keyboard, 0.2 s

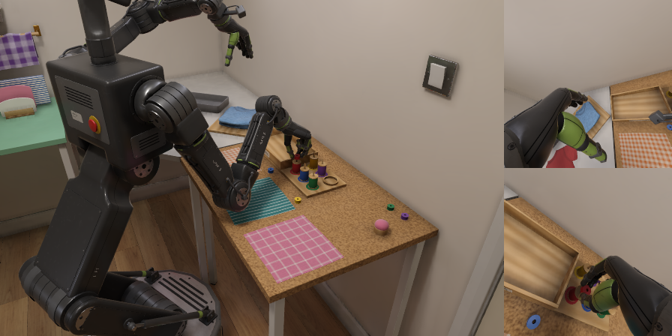R 143 650 1151, 3 100 -3, 94 -2 35, 12, tips 15 31 125, 24 57 125, 6 61 126, -10 42 58, -21 41 52. L -49 365 1304, 0 100 0, -62 0 -79, 96, tips 15 12 123, 21 -106 124, 4 -106 125, -13 -107 122, -28 -104 102. Base. Camera 731, -1 52 85, 100 1 0

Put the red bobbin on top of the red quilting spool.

R> f3 x12
